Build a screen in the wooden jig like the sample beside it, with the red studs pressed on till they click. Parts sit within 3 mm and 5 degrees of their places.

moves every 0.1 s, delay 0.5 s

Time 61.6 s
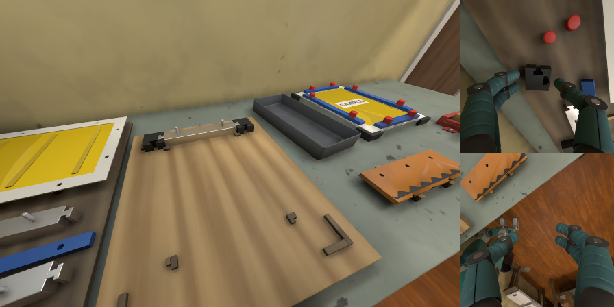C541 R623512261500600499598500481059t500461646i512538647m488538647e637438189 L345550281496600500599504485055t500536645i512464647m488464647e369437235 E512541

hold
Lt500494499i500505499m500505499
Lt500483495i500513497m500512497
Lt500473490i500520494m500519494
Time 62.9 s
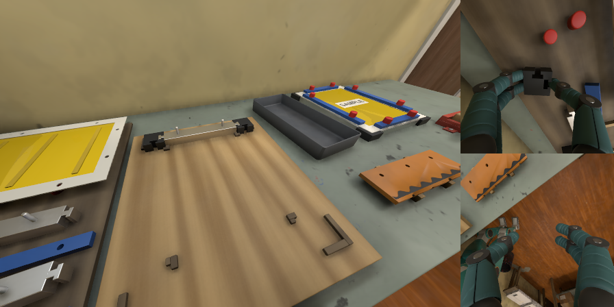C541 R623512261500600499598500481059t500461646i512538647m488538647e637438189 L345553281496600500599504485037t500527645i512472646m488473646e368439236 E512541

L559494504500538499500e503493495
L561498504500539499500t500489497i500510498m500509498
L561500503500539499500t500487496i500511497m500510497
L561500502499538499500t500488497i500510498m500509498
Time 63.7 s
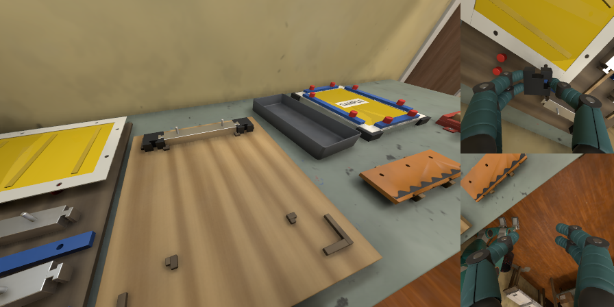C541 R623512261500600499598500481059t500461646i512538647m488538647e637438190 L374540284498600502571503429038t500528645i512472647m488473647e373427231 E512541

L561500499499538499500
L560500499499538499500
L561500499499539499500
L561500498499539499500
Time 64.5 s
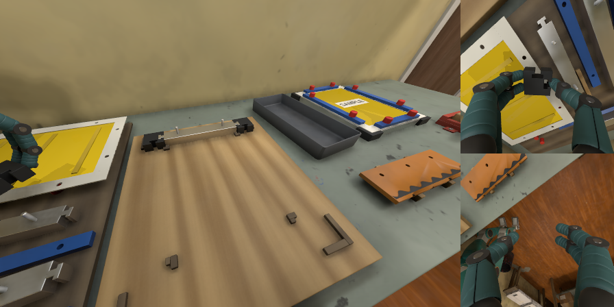C541 R623512261500600499598500481059t500461646i512538647m488538647e637438190 L426540284502600499463500407038t500528645i512472647m488473646e368451246 E512541

L561499494500538500500
L561500493499538500500
L561500493499539500500
L561500492500539500500
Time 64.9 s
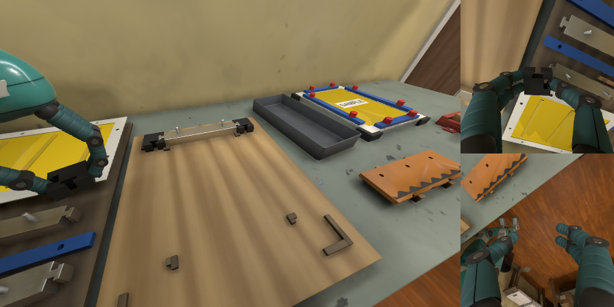C541 R623512261500600499598500481059t500461646i512538647m488538647e637438189 L452540283502600497418500442038t500528645i512472647m488473646e379475267 E512541

L561500491500538501500
L561500490500539501500
L561500489500539500500
L560500489500538500500t500487497i500511497m500509498
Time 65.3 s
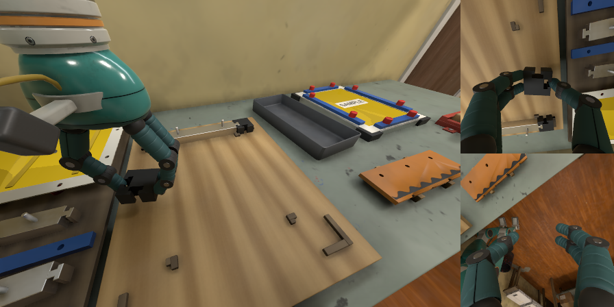C541 R623512261500600499598500481059t500461646i512538647m488538647e637438190 L478540281499600496400499496038t500528645i512472647m488473646e405486286 E512541

L556500489500536500500t500486496i500512497m500511498
L550500490500533500500t500484495i500513496m500512497
L538501492500525500500
L527504494501518500500t500485496i500512497m500511497
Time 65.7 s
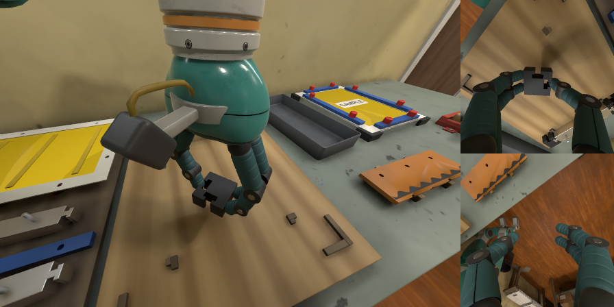C541 R623512261500600499598500481059t500461646i512538647m488538647e637438190 L505540277495600497414497552038t500528645i512472647m488473646e435488296 E512541

L515510497501510499500t500487497i500510498m500509498
L506513499500504499500t500490497i500508498m500507498
L501513500
L500509500
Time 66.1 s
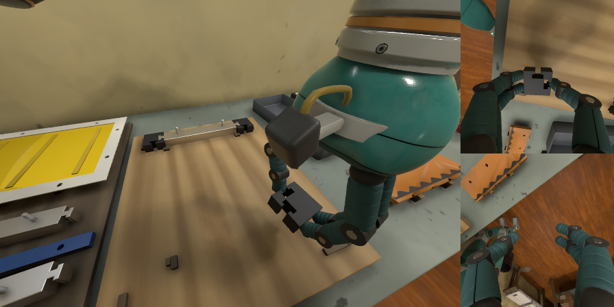C541 R623512261500600499598500481059t500461646i512538647m488538647e637438190 L529541273493600500453497588038t500528645i512473646m488473647e461485295 E512541

L500505500
L500503500500500500500
Lt500488497i500510498m500508498
hold
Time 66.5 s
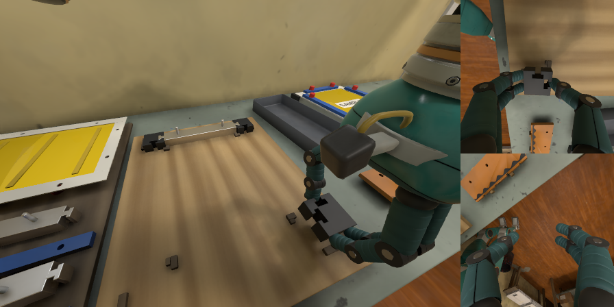C541 R623512261500600499598500481059t500461646i512538647m488538647e637438190 L536544271493600502469496595038t500528645i512473646m488473646e469485293 E512541

hold
L499502500500501500500
L499504499499501499500
L500505499
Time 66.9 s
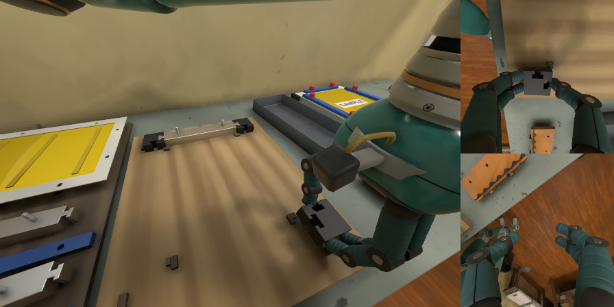C541 R623512261500600499598500481059t500461646i512538647m488538647e637438190 L537547271494600501469497595038t500528645i512472646m488473646e469487292 E512541

L501504500
L502502499
L503501498
L502501499499500498500
L499502500498500495500
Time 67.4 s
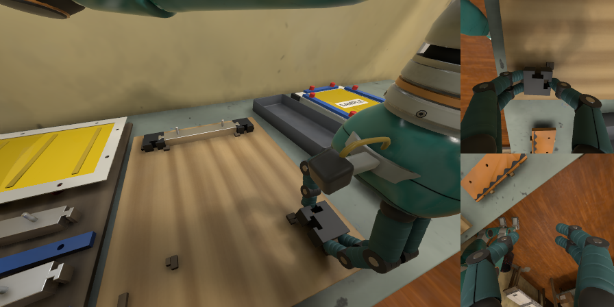C541 R623512261500600499598500481059t500461646i512538647m488538647e637438190 L536548271494600501470497595038t500528645i512472647m488473646e468488292 E512541

L498503500497500494500
L498503500497500495500
L499502500
hold
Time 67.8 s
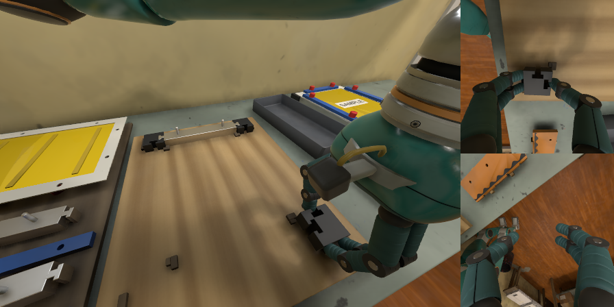C541 R623512261500600499598500481059t500461646i512538647m488538647e637438189 L537549271494600501470498595038t500528645i512473647m488473646e469488292 E512541

hold
Lt500494499i500504499m500504499
L500501500t500501500i500501500m500501500
Lt500501500i500498500m500498500
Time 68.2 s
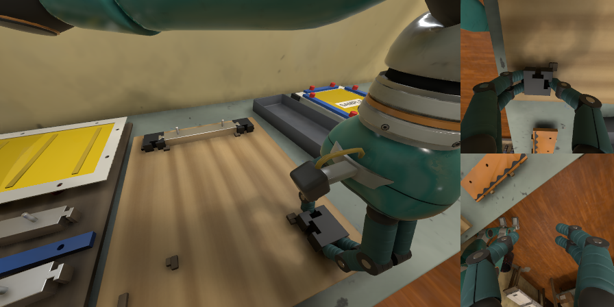C541 R623512261500600499598500481059t500461646i512538647m488538647e638438189 L537550271501600497470503595038t500528645i512473647m488473646e464490293 E512541

Lt500502500i500497500m500497500
Lt500503500i500496500m500496500
Lt500507500i500492500m500493500
Li500491500
Li500494500
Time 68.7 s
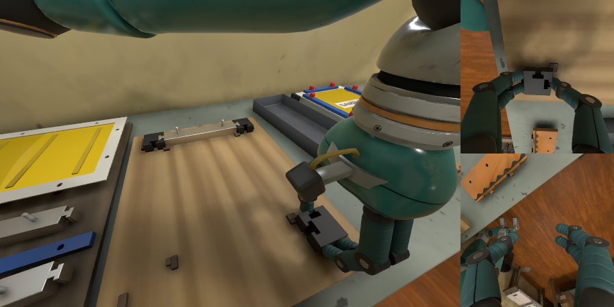C541 R623512261500600499598500481059t500461646i512538647m488538647e637438190 L537550271502600497470504595040t500530645i512472647m488473646e464491293 E512541

L500498500i500498500
L499492500
L496485501500499500500
L487481504500494500500
L474482507500487500500
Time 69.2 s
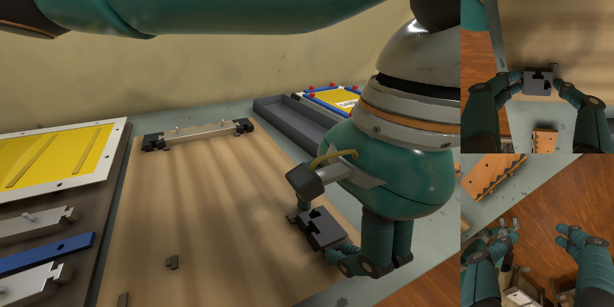C541 R623512261500600499598500481059t500461646i512538647m488538647e637438190 L537551271502600497470504595053t500535645i512466646m488466646e464491293 E512541

L456490512500479500500
L443497515500473500500
L436500515499469500500
L434500514499468500500
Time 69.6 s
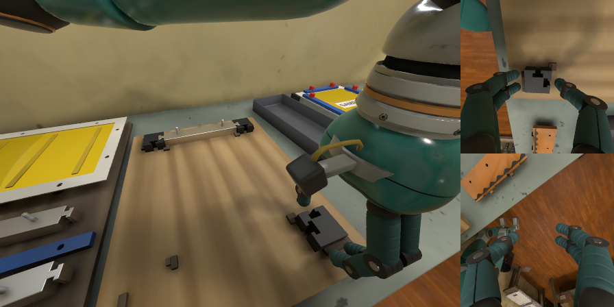C541 R623512261500600499598500481059t500461646i512538647m488538647e637438189 L536547271502600497469504595056t500537645i512463646m488465646e463489293 E512541

L433500514500468501500
L434500513500469501500
L434501512500469501500
L433501511499468501500
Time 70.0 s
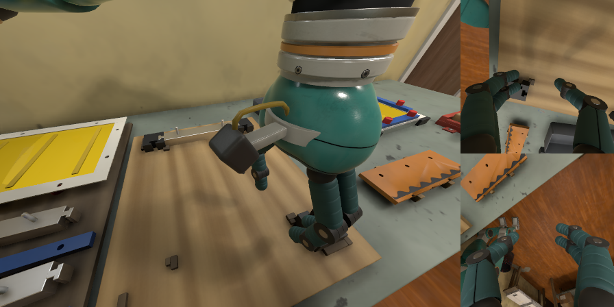C541 R623512261499600499598500481059t500461646i512538647m488538647e637438189 L519543276503600498444504583056t500537645i512463646m488465646e445489296 E512541

L433500510499468500500
L433500509500468500500
L433500508500468501500
L433500507500469501500
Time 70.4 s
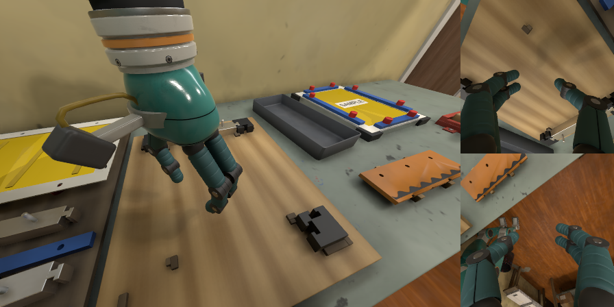C541 R623512261499600499598500481059t500461646i512538647m488538647e637438189 L490542282504600499412504548056t500537645i512463646m488465646e414488290 E512541

L433500506500469500500
L432500506500468500500
L432500505500468501500
L432500504500469501500
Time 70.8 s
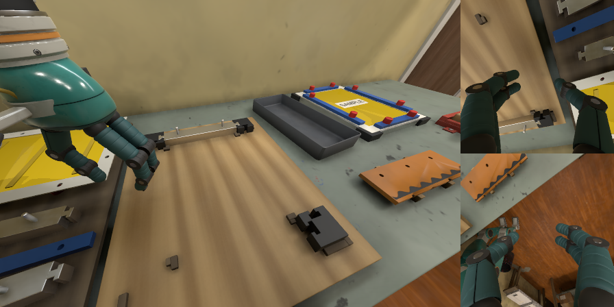C541 R623512261499600499598500481059t500461646i512538647m488538647e637438189 L462543286504600500400504502056t500537645i512463646m488465646e386479273 E512541

L433500502500469500500
L432500501500468500500
L433500501500468500500
L433500500500469500500
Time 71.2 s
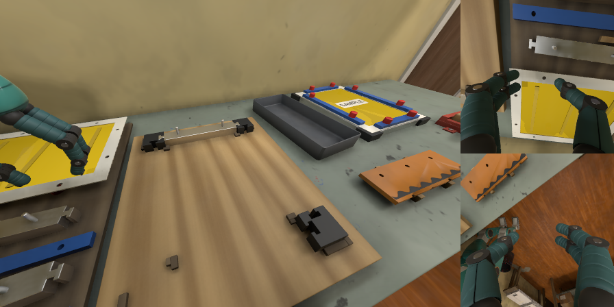C541 R623512261499600499598500481059t500461646i512538647m488538647e637438189 L433543288504600502410504456056t500537645i512463646m488465646e370459252 E512541

L435500498500470500500
L440500498500472500500
L451500498500478501500
L465500498500484501500
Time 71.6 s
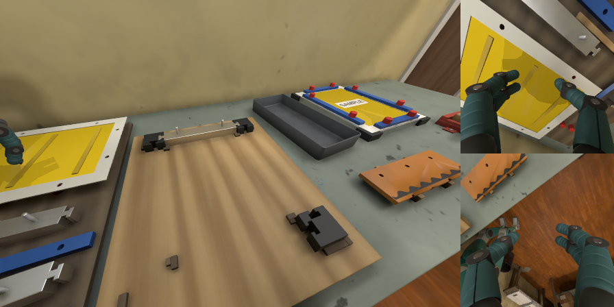C541 R623512261500600499598500481059t500461646i512538647m488538647e637438189 L403543289502600503440503420056t500537645i512463646m488465646e369439238 E512541

L479500499500490500500
L490500499500495500500
L497500499
hold
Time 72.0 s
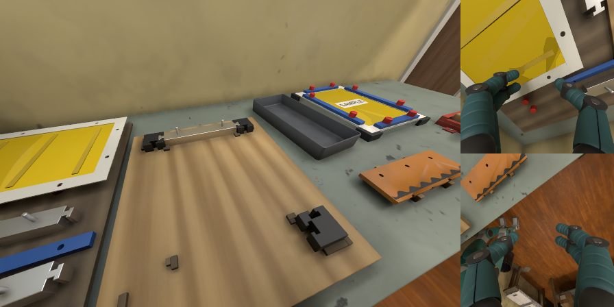C541 R623512261500600499598500481059t500461646i512538647m488538647e637438190 L376543289501600503481504402056t500537645i512463646m488465646e371432234 E512541

L500500500
hold
B499500502
B497496511
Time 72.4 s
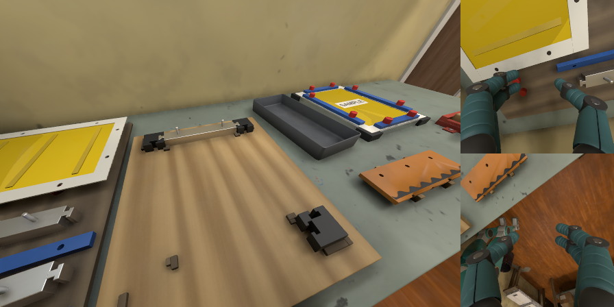C541 R623512261500600499598500481059t500461646i512538647m488538647e637438189 L365543288500600504497504400056t500537645i512463646m488465646e371432233 E512541

B493488526
B488480543
B484474556
B482471564
B481469568
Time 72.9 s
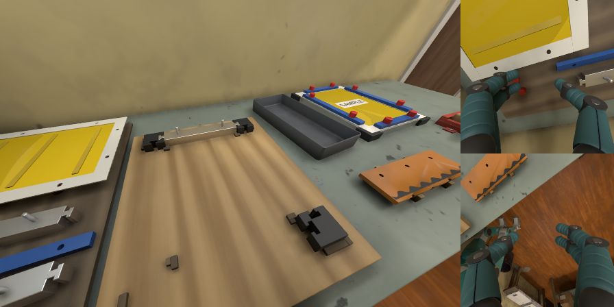C541 R623512261500600499598500481059t500461646i512538647m488538647e637438189 L365543288500600504498504400056t500537645i512463646m488465646e371432233 E512541

B482471565
B484474558
B488480545
B492487530
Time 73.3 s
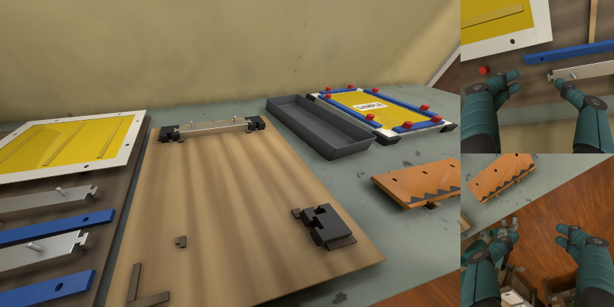C541 R623512261500600499598500481059t500461646i512538647m488538647e638438189 L365543288500600503498503400056t500537645i512463646m488465646e371432233 E512541

B497495513
hold
hold
hold
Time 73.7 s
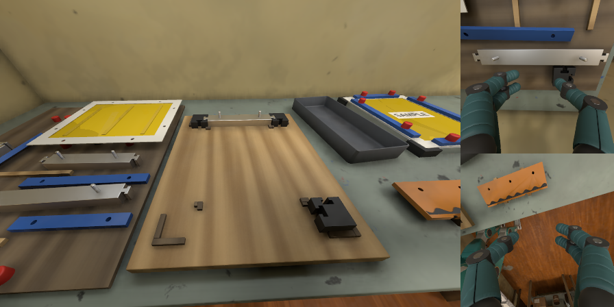C541 R623512261499600499598500481059t500461646i512538647m488538647e637439190 L365542288500600504498504400056t500537645i512463646m488465646e371432234 E512541

hold
hold
hold
hold
